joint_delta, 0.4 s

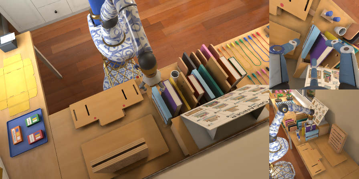R joints -16 27 -17 89 18 65 -94, 548 69 265, 0 14 -99, 4 99 14, 78, tips 0 -52 147, 38 22 147, -38 22 147. Torso joints 519. Base. Camera 929 -125 1129, -42 9 -90, 39 92 -9

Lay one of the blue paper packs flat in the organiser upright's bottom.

R566599547470574408413475t500517499i490495499m510495499 B500500500
